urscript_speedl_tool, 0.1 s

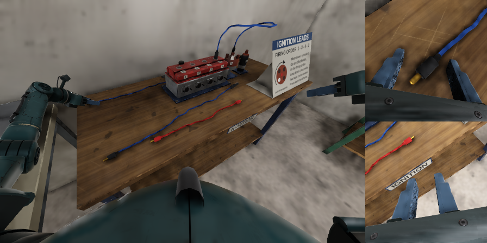R 410 207 318, -8 71 70, 99 -1 12, 25. L -504 417 549, 28 71 64, 91 1 -40, 62. Base. Head 2 47. Camera 433, 0 73 69, 100 0 0

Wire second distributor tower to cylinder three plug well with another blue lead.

speedl(in_tool([0.000, 0.000, 0.000, 0.00, 0.00, 0.00]), a=5) # right
rq_move(197) # right
speedl(in_tool([0.003, 0.000, 0.003, 0.02, -0.01, 0.02]), a=5) # left
rq_move(202) # left
set_base([0.000, 0.000, 0.00])
set_head([0.00, 0.00])
